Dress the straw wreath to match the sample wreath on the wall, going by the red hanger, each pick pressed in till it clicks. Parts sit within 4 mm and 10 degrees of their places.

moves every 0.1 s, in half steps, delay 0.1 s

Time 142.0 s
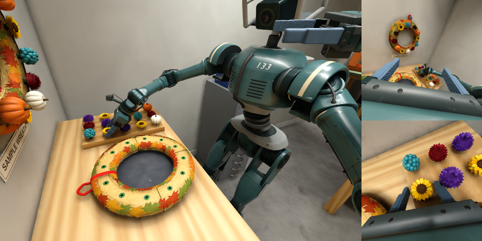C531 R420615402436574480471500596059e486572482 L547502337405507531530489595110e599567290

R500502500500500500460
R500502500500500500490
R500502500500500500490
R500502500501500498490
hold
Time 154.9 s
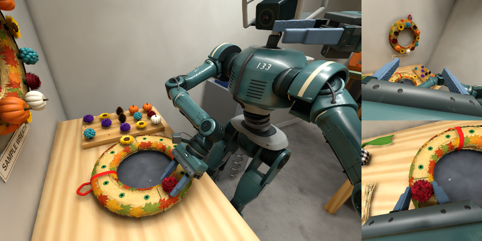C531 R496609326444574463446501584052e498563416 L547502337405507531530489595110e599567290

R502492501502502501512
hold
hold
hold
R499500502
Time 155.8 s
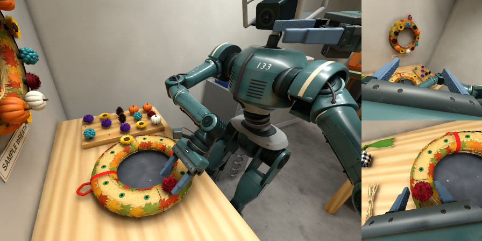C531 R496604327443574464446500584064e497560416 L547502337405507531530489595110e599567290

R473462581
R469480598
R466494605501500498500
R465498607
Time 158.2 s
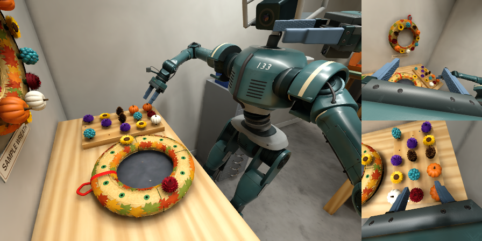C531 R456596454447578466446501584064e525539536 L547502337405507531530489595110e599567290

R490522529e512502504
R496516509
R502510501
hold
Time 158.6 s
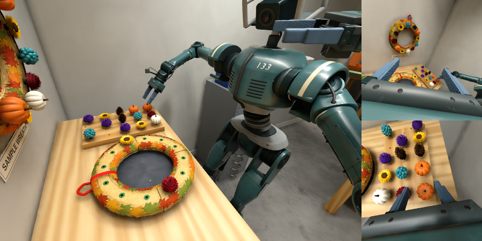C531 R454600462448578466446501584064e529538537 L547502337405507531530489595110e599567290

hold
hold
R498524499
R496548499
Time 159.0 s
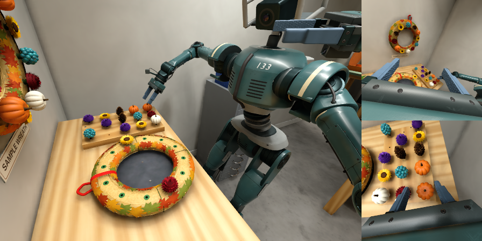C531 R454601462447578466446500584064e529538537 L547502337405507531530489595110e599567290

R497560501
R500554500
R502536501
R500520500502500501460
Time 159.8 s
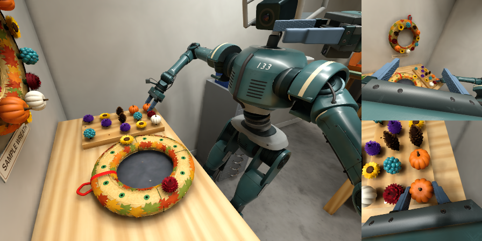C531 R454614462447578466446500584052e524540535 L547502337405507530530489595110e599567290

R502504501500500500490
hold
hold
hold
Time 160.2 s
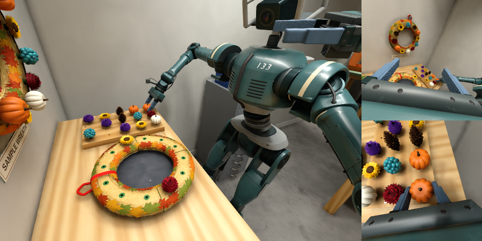C531 R454614462447578466446499584052e524540535 L547502337405507531530489595110e599567290

R500486500
R500464500
R501434498
R506418492
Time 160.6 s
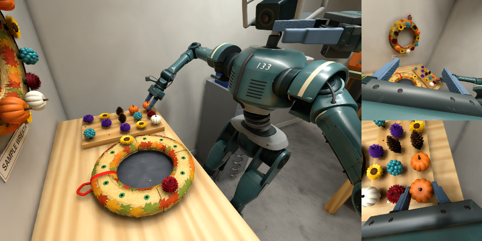C531 R454609462447578467446500584052e525539536 L547502337405507531530489595110e599567290

R515416467
R525424439
R532444418
R538464407
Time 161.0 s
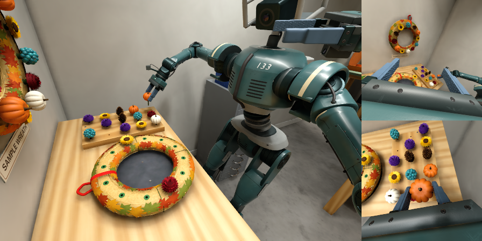C531 R457592453447578467446500584052e526539536 L547502337405507530530489595110e599567290

R539482401
R543492396
R544500394e399520418
R543504396e403522404
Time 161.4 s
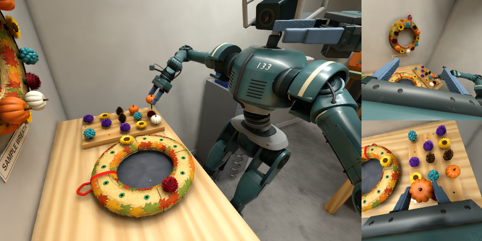C531 R466589432448578467446500584052e509544527 L547502337405507530530489595110e599567290

R542502397500500500500e409520396
R544506397
R544504397
R545504395
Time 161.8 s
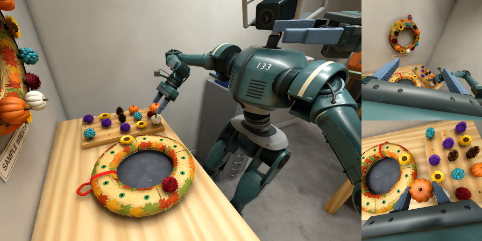C531 R475590410448579467446500584052e490548505 L547502337405507530530489595110e599567290

R547504396e456512363
R547504396
R547502396
R548504399
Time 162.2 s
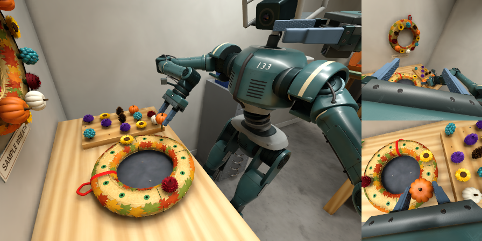C531 R484590388448579467447500585052e479551476 L547502337405507530530489595110e599566290

R549504398
R549504398
R549504398
R549506398e533500392
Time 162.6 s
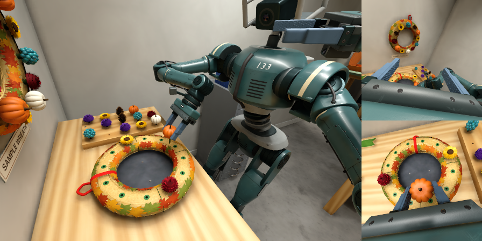C531 R494591366448579467446500584052e480554450 L547502337405507530530489595110e599567290

R547508404e538500402
R543512413e539498415
R534518429e537508436
R524522448e530512457
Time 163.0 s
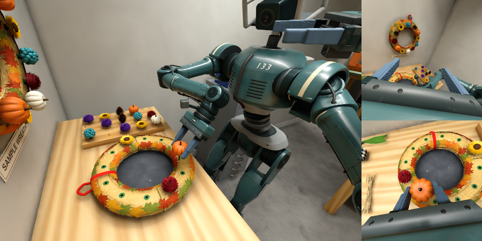C531 R504594347448579467447500585052e488554428 L547502337405507530530489595110e599567290

R514522473e516512480
R506520492498500499500e503506495
Re499504502
hold
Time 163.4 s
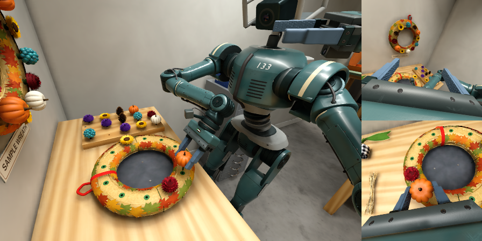C531 R506598341448579467447501584052e492556422 L547502337405507530530489595110e599567290

hold
hold
R500508500
R500518500
R500528500
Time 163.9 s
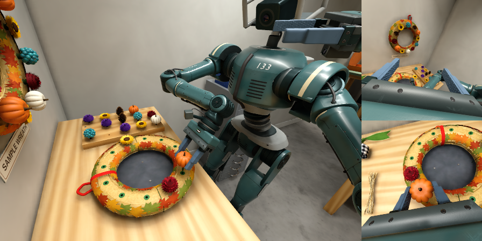C531 R506599342448579467446501584052e492557422 L547502337405507530530489595110e599566290

R497532501
R499536502
R500538500
R500536500
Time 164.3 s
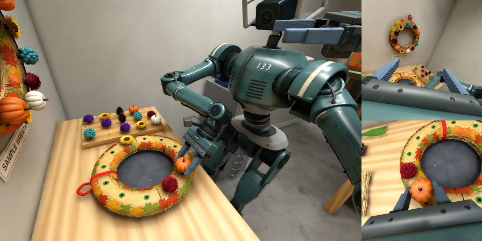C531 R506606342448579467446501584052e492560423 L547502337405507531530489595110e599567290

R500528500
R500510500
R500496500
R500494500
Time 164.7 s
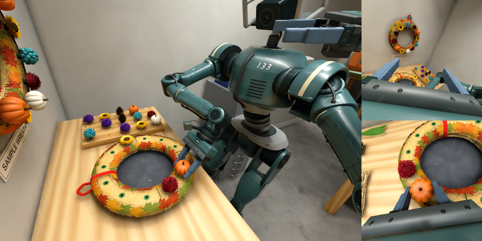C531 R506608342448578466446501584052e493562423 L547502337405507530530489595110e599567290

hold
hold
hold
R500492500502500501512
hold
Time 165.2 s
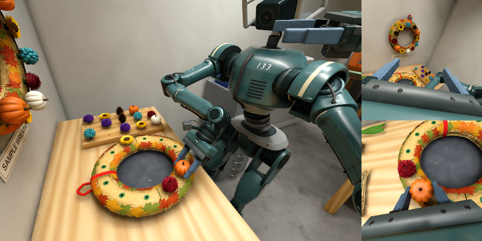C531 R506608342449579466446501584052e492562423 L547502337405507531530489595110e599566290

hold
hold
R500500500
R502482501
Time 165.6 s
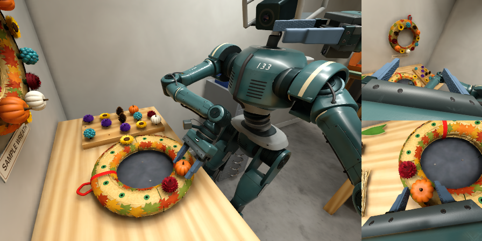C531 R506607341448579467446501584064e492561423 L547502337405507530530489595110e599566290

R499458504
R489440519
R473432540500502500500
R457444565
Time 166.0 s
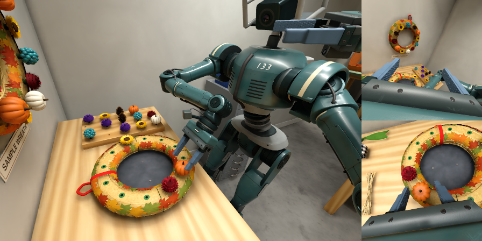C531 R505597344448579467446501584064e491557424 L547502337405507531530489595110e599567290

R445462583499504502500
R438482593501506503500
R437494598
R437500598500504500500
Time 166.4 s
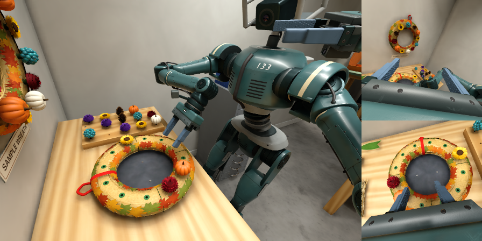C531 R493590362447578468449500586064e482553440 L547502337405507531530489595110e599567290

R437504598500506500500e480494617
R439506596e490490617
R440506594502504501500
R437506598500506500500
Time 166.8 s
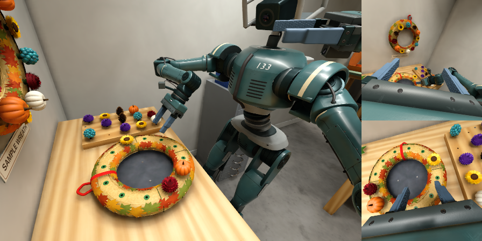C531 R480591383446578469451500587064e478552465 L547502337405507531530489595110e599567290

R439506596499506502500
R437506598
R437506598502504501500e539484612
R439506596500506500500e547480605
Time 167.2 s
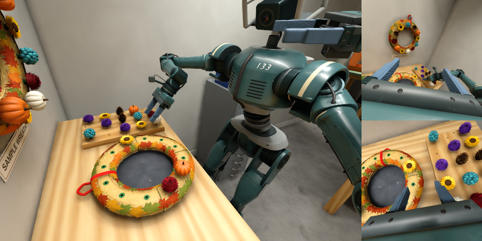C531 R467592404444577471454500589064e483552491 L547502337405507531530489595110e599567290

R439506596e554480601
R437506598500504500500
R437504598499506502500
R439506596
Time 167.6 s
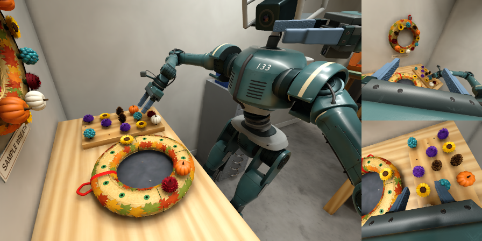C531 R454593424443577473457500590064e494548512 L547502337405507531530489595110e599567290

R440508594502504501500
R442510591502504501500
R448512583500504500500
R455518569499504502500
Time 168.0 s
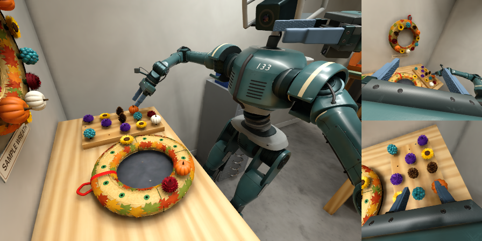C531 R442595444441577474460500592064e506545525 L547502337405507531530489595110e599566290

R469524549
R485524526500502500500
R494518508
R498510499
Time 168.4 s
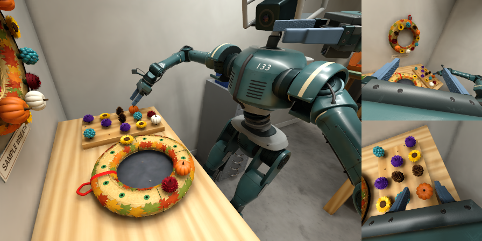C531 R436600453441576475462500592064e511544528 L547502337405507531530489595110e599566290

hold
hold
hold
R501524498
R500548500
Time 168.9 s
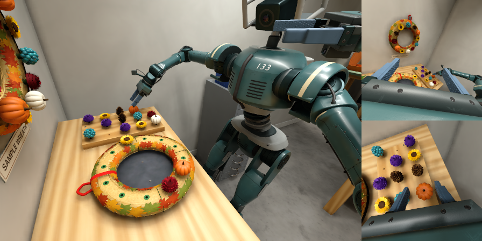C531 R436601453440576475462500592064e511544528 L547502337405507531530489595110e599566290

R502560501
R499554502
R500538500
R500520500500500500460
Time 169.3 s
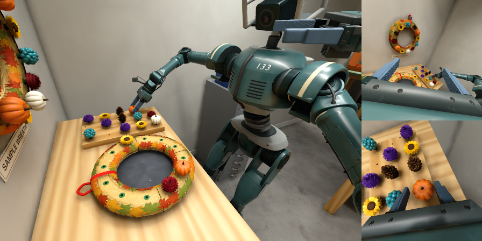C531 R436612453441577475462500592064e509546527 L547502337405507531530489595110e599566290

R500508500500500500460
R500504500500500500460
R500504500500500500490
R500504500500500500490
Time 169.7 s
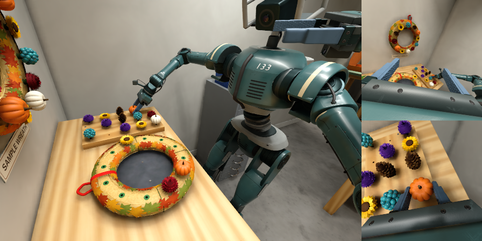C531 R436614453440576475462500592053e509547526 L547502337405507531530489595110e599566290

R500504500500500500490
hold
hold
hold
R500484500
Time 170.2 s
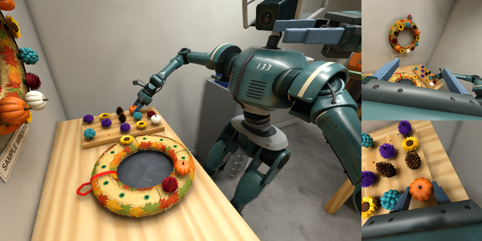C531 R436614453440576475462500592052e509547526 L547502337405507531530489595110e599566290

R500462500
R500434493
R502422480
R502428448e471494478
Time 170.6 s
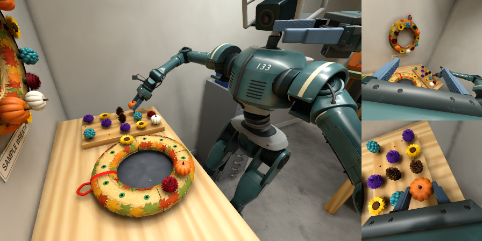C531 R436604452440576475462500592052e510546527 L547502337405507531530489595110e599566290

R502444416e447500456
R502464395
R504480389
R503488386
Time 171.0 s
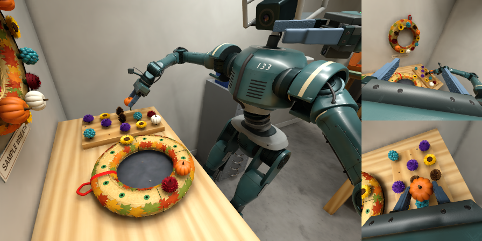C531 R437594434440576475462500592052e501546519 L547502337405507530530489595110e599567290

R503494386
R502496385
R503498386e451508395
R503498386e459504394
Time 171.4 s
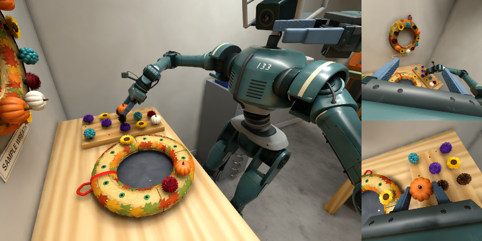C531 R437593410441577475462500592052e487549500 L547502337405507530530489595110e599566290

R505498384e467504390
R505500384e476508386
R503500386e485506388
R504504391e493502393
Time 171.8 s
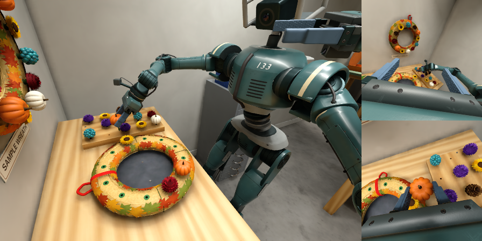C531 R438593385441577476462500592052e479551477 L547502337405507530530489595110e599566290

R503506400
R502512419
R503518443
R502522470
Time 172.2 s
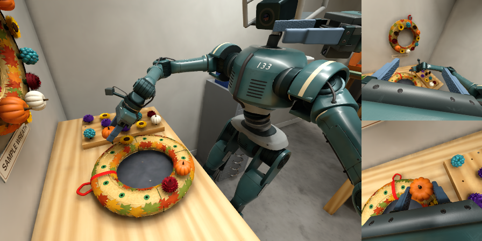C531 R438595366440576476462500592052e479551456 L547502337405507530530489595110e599567290

R500518490
R498510499
hold
hold
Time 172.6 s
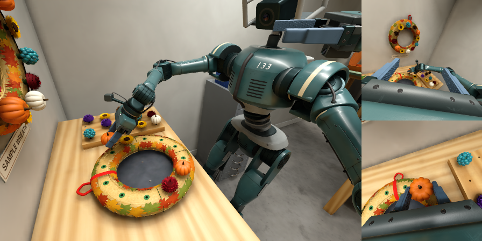C531 R438598363440576475462500592052e479553452 L547502337405507530530489595110e599567290

hold
R501508503
R501518503
R499528502
R500534500
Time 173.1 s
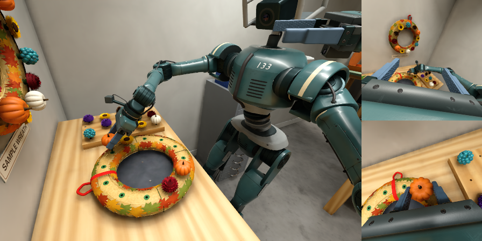C531 R438600364440576475462500592052e480554452 L547502337405507531530489595110e599567290

R500538500
R500536500
R500534500
R500528500
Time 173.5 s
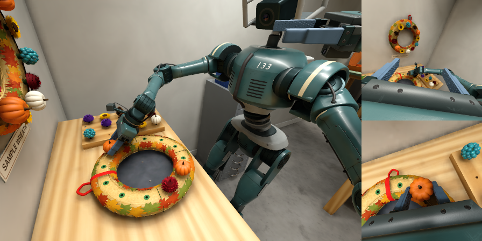C531 R438608364440576475462500592052e480558452 L547502337405507531530489595110e599567290

R500510500
R498496499
R498494499
R498492499
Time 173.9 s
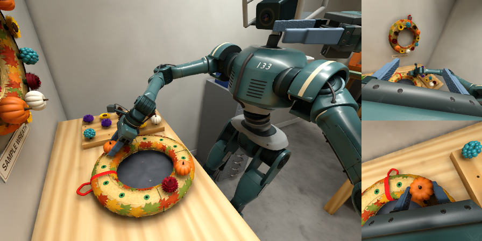C531 R438608364441576475462500592052e480558452 L547502337405507531530489595110e599567290

hold
hold
R498492499500500500512
hold
hold
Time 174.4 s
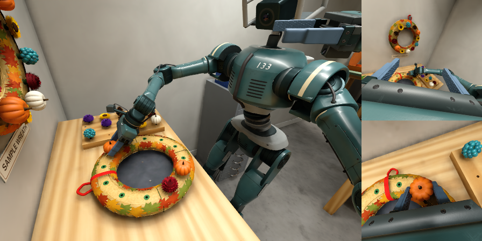C531 R438608364441577475462500592054e480558452 L547502337405507531530489595110e599567290

hold
R500498500
R500482500
R501462503
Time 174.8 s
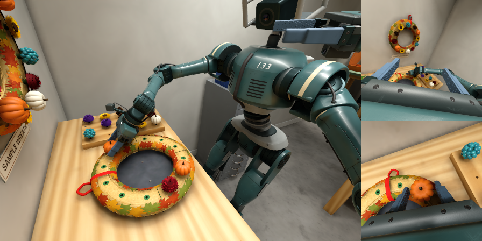C531 R438607364441577475462500592064e480558452 L547502337405507530530489595110e599567290

R498444518499498502500
R492438536500496500490
R483450564500494500500
R478468585500494500500e494480590
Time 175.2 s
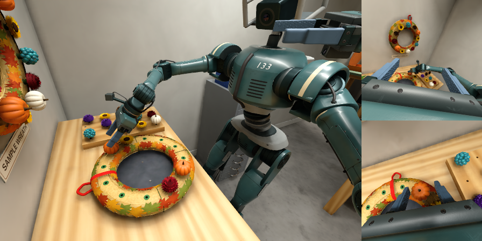C531 R437596367441576474460500592059e479553457 L547502337405507531530489595110e599567290

R476488595499492502500e500484602
R474498598499490502500
R475506599500490500500
R476504598500492500500
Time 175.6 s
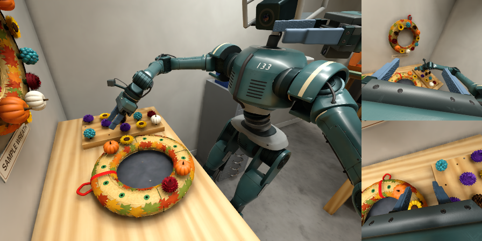C531 R433592386442576470455500589054e479550477 L547502337405507531530489595110e599567290

R477504596500492500500
R476504598499490502500
R475504597499490502500
R475506597500492500500
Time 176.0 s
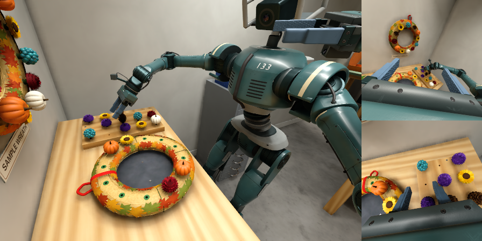C531 R428593407443575466449500586054e485550497 L547502337405507531530489595110e599567290

R476504595500492500500
R477506596499490502500
R477510593499490502500e540486554
R479512587500492500500e535486544
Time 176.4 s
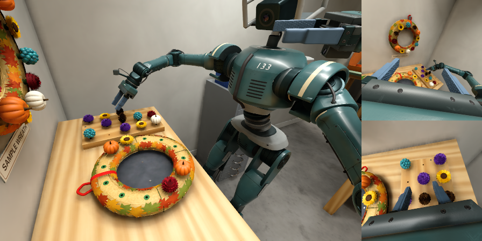C531 R423594428445574462443500582054e494548512 L547502337405507531530489595110e599567290

R482516568500494500500
R488522550
R495522525502498501500
R499518509
